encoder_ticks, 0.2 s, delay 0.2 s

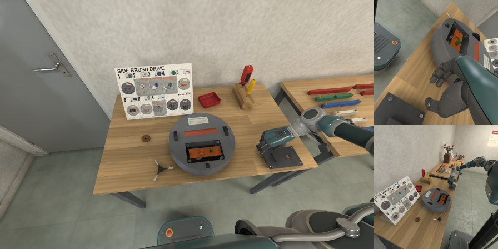R joints 43 83 -74 83 130 -66 -111, 369 -422 880, 1 1 -100, 0 100 1, 28, tips 15 25 124, 24 68 125, 6 68 125, -10 41 66, -21 39 60. Torso joints 779. Base. Camera 125 -17 1491, 58 -8 -81, -14 -99 0
2541,2994,1208,2988,3532,1296,785,28,15,25,124,24,68,125,6,68,125,-10,41,66,-21,39,60,779,0,0,2048

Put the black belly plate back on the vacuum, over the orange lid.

2533,2964,1163,2819,3590,1249,641,25,15,26,124,24,67,125,6,67,125,-10,40,65,-20,39,60,782,0,0,2048
